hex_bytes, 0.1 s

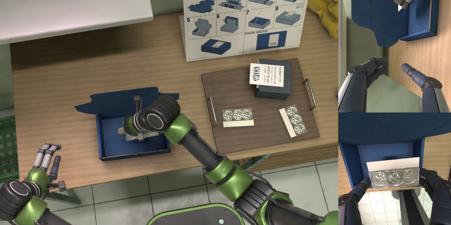R -92 1222 282, -1 100 7, 98 -1 17, 100, tips 0 -59 146, 12 59 147, -12 59 146. L -338 1153 196, 20 55 81, 2 83 -56, 30, tips 0 24 146, 12 -23 147, -12 -23 147. Base. Camera 1354, 0 96 27, 100 0 0

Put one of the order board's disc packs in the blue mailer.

7F87ED8028008008005258008008008008008008008008007FB801801800800800C1E800800800800800800800800800800800800
